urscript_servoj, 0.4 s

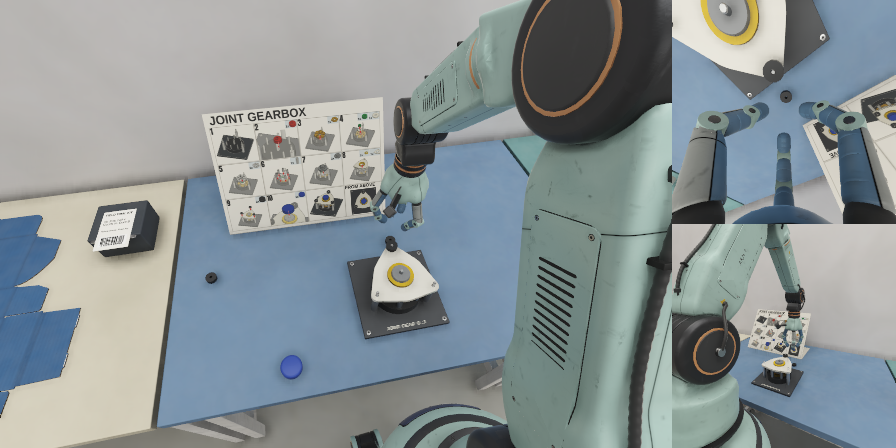R joints 2 23 109 1 42 -26, 456 -17 132, -1 1 -100, 92 40 0, 40, tips 0 -28 146, 24 14 147, -25 14 147. Torso joints 306. Base. Camera 42 197 700, 59 -11 -80, -18 -98 0
servoj([0.0404, 0.4036, 1.9085, 0.0159, 0.7383, -0.4608])
rq_move(183)
set_thumb([0.000, -0.028, 0.146])
set_index([0.024, 0.014, 0.147])
set_middle([-0.025, 0.014, 0.147])
set_torso([0.306])
set_base([0.000, 0.000, 0.0000])

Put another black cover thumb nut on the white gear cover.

servoj([0.0475, 0.4900, 1.8754, 0.0134, 0.6879, -1.0433])
